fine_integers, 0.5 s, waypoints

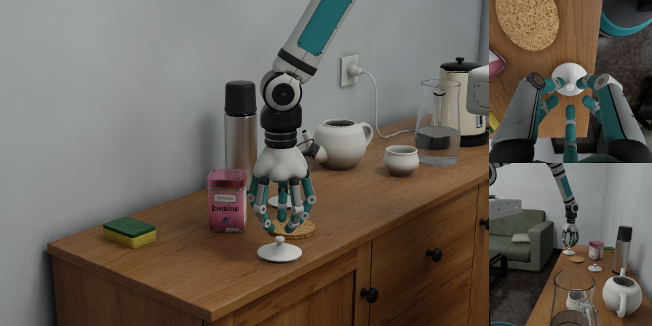R 433 398 73, -1 0 -100, -57 82 0, 43, tips 0 -30 147, 28 -9 146, 17 24 146, -17 24 146, -27 -9 146. Camera -480 1524 621, 64 -72 -29, -75 -66 -1
43346,39819,7333,9296,-29961,-51,4280,0,-2980,14689,2761,-885,14647,1721,2373,14624,-1705,2357,14632,-2742,-929,14640

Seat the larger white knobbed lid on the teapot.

43362,39887,4835,9335,-29983,-26,2905,0,-2121,14619,2002,-615,14655,1301,1872,14630,-1334,1850,14638,-1979,-690,14650
